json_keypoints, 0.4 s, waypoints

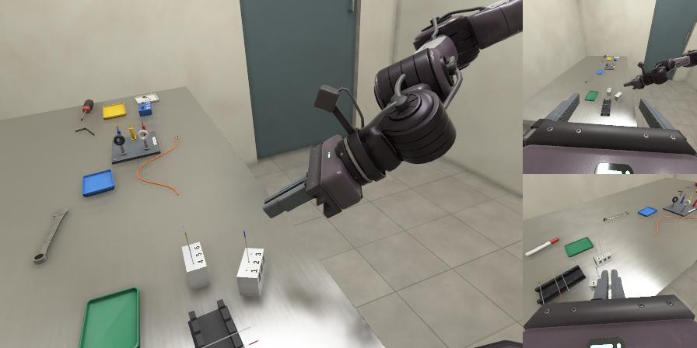R 570 152 119, 83 14 -55, 17 -99 0, 5. L 356 494 323, 71 -66 -24, -69 -71 -11, 110. Camera 430 529 397, 33 -81 -49, -94 -33 -9
{"right": {"points": [471.2, 135.3, 184.4, 568.2, 163.9, 118.6, 572.3, 139.4, 118.7]}, "left": {"points": [270.3, 573.3, 351.4, 310.8, 448.0, 315.6, 401.0, 540.6, 329.4]}}

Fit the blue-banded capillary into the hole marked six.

{"right": {"points": [488.1, 169.1, 158.9, 584.9, 199.0, 93.1, 589.5, 171.9, 93.3]}, "left": {"points": [270.4, 573.9, 351.0, 310.8, 448.6, 315.2, 401.0, 541.2, 329.1]}}
